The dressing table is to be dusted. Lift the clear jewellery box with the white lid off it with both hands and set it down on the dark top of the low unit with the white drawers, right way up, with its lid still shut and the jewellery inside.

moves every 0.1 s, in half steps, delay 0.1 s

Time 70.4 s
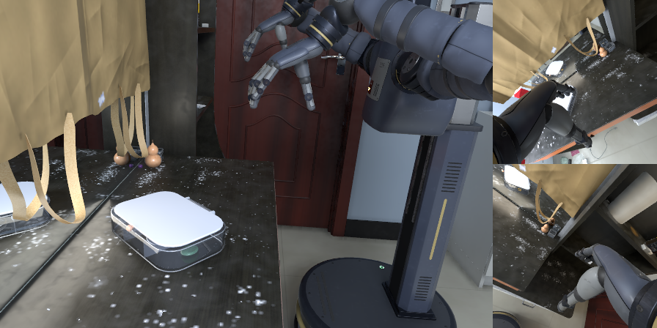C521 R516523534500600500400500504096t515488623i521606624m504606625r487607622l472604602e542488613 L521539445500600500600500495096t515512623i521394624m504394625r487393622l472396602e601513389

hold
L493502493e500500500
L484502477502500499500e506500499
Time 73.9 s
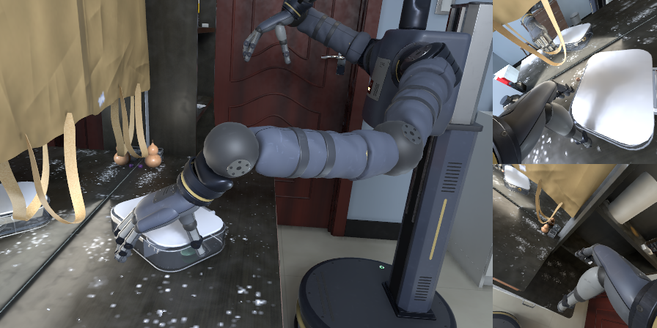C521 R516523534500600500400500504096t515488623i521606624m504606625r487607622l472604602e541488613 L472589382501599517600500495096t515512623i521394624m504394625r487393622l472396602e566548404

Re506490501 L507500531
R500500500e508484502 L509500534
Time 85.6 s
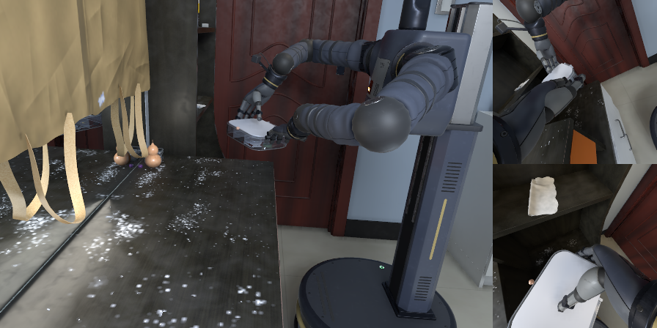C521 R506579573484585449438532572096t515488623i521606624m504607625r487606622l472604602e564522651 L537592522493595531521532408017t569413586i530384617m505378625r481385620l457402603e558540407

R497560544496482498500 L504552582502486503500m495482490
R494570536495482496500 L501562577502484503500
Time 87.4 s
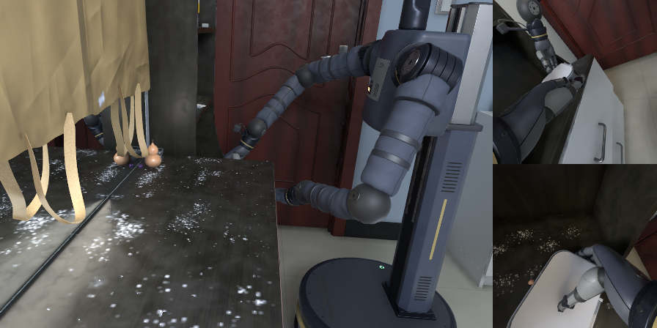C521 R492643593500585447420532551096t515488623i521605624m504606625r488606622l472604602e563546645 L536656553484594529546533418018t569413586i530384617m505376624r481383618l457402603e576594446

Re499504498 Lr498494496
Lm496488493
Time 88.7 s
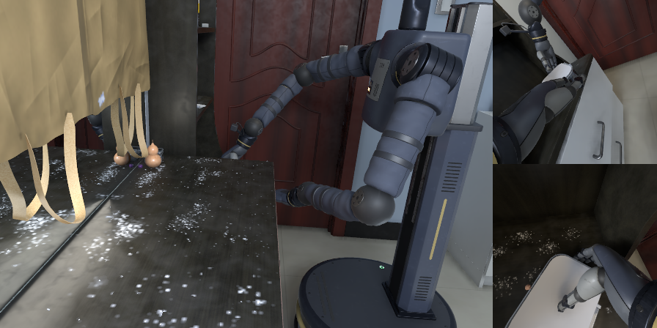C521 R490642595502584446420534550092t515488623i521594627m504595627r487606622l472604602e561545645 L538656551483594529546534418021t569413586i530384617m502368620r479380617l457402603e578594444

R506426494i500507499m500510499 L542490462i504474479m503478477r498478482l494478481
R522418486i500512498m500510499 L548486459i502483483m504491490r499484484
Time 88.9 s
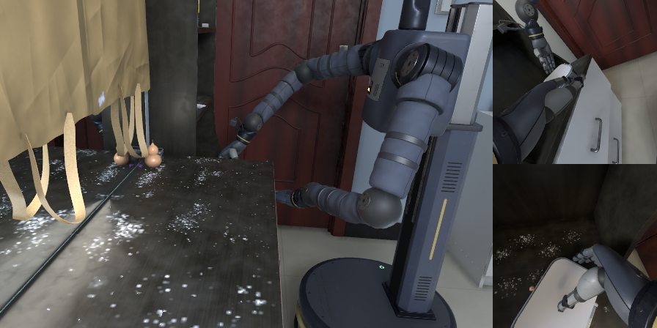C521 R489636595502584446420534550092t515488623i521592627m504596627r488607622l472604602e562541646 L542656548483594529546533418037t569413586i532371610m502351607r478368609l454390597e581593440

R539418483i500512497 L548484459m503500500l498493491
R551426483 L545482463
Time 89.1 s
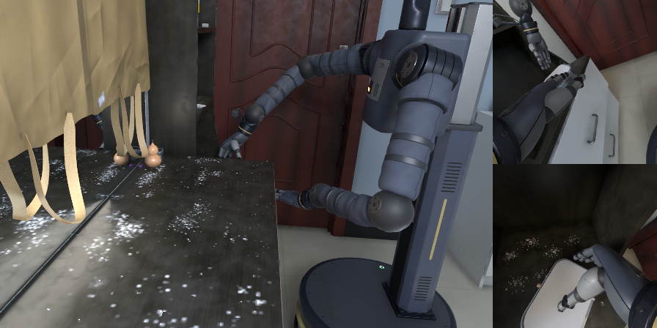C521 R491627593502584446420534550096t515488623i521599626m504604626r488607622l472604602e565537650 L547654543483594529546533418049t569413586i534357597m504341595r477356598l451379585e586593435

R558436483 L540482466
R561448484 L535484469
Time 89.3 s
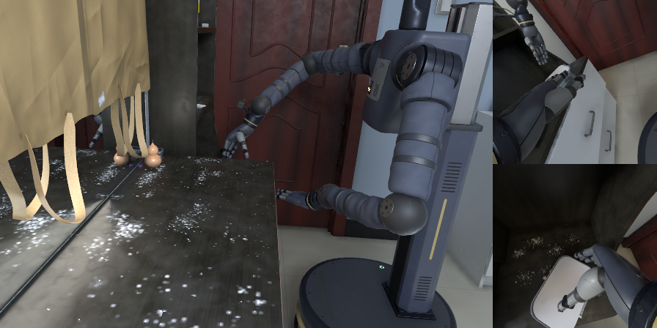C521 R497618591502584446420534550096t515488623i521602625m504606626r488607622l472604602e569534653 L552652539483594529546533418049t569413586i534355595m506343597r477352594l451377582e590591430

R553460486e530478519 L529488478
R540472489 L521490485
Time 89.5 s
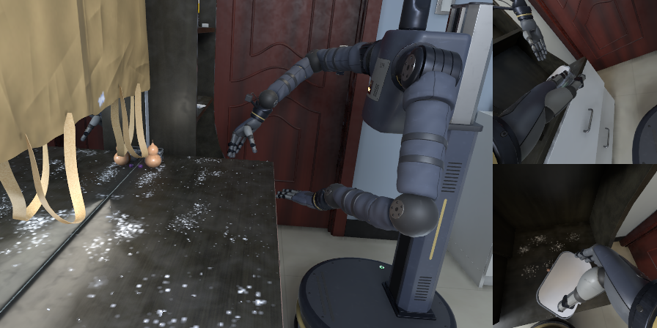C521 R503612589502584446420534550096t515488623i521602625m504606626r488607622l472604602e574531656 L556650535483594529546533418049t569413586i534355595m506343597r477352593l451377581e594590427

R525484494 L510494489
R511494498 L504498495
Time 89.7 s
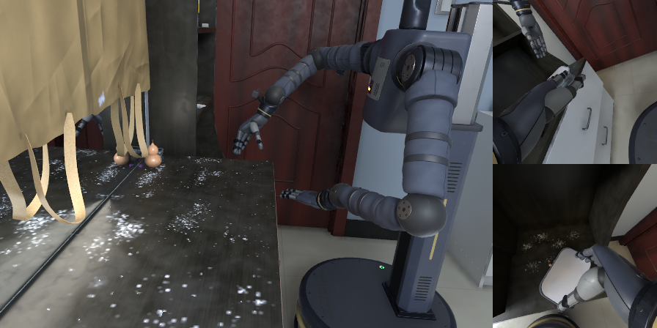C521 R508609588502584446420534550096t515488623i521602625m504606626r488607622l472604602e577529658 L558649533483594529546533418049t569413586i534355595m506343597r477352593l451377581e596588425

hold
hold
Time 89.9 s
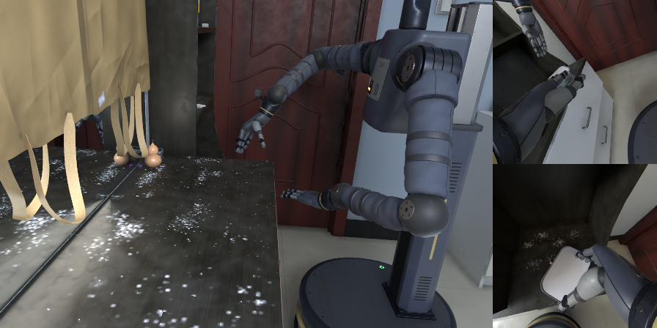C521 R509608588502584446420534550096t515488623i521602625m504606626r488607622l472604602e577529658 L559649533483594529546533418049t569413586i534355595m506343597r477352593l451377581e597588424

hold
hold
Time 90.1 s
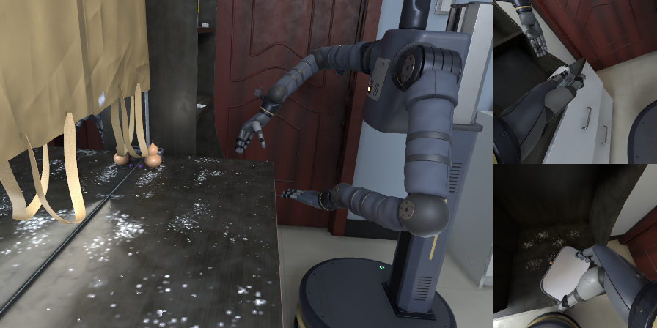C521 R509608588502584446420534550096t515488623i521602625m504606626r488607622l472604602e578529658 L559649533484594529546533418049t569413586i534355595m506343597r477352593l451377581e597588424

hold
hold
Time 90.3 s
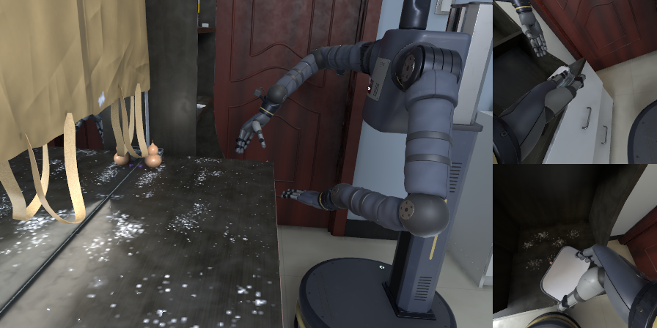C521 R509608588502584446420534550096t515488623i521602625m504606626r488607622l472604602e578529658 L559649533484594529546533418049t569413586i534355595m506343597r477352593l451377581e597588424

hold
hold
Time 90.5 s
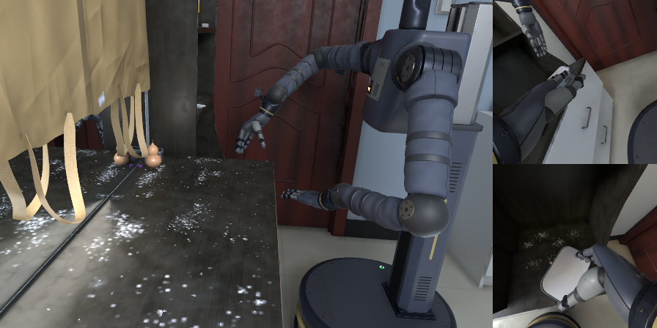C521 R509608588502584446420534550096t515488623i521602625m504606626r488607622l472604602e578529658 L559649533484594529546533418049t569413586i534355595m506343597r477352593l451377581e596588424

hold
hold
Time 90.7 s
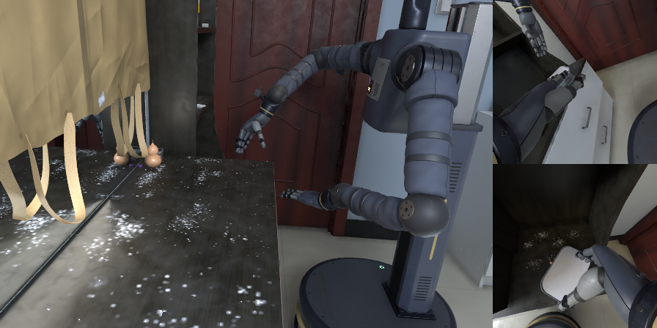C521 R509608588502584446420534550096t515488623i521602625m504606626r488607622l472604602e577529658 L559649533484594529546533418049t569413586i534355595m506343597r477352593l451377581e596588424

done
